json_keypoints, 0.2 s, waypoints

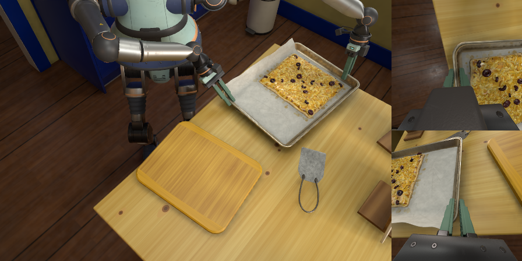R 343 281 41, 40 58 -71, 59 -76 -28, 11. L 238 755 37, 29 -3 -96, 60 -77 21, 13. Camera 1065 110 943, -55 3 -83, 6 100 0
{"right": {"points": [294.9, 212.1, 126.2, 334.2, 293.1, 45.3, 352.5, 269.4, 36.5]}, "left": {"points": [203.6, 758.6, 151.9, 248.0, 741.9, 40.4, 228.2, 767.4, 33.6]}}

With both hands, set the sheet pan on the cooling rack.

{"right": {"points": [295.9, 213.7, 124.5, 330.5, 299.4, 44.4, 358.1, 263.3, 31.7]}, "left": {"points": [203.7, 756.6, 149.2, 251.0, 735.8, 38.5, 223.3, 771.3, 29.6]}}
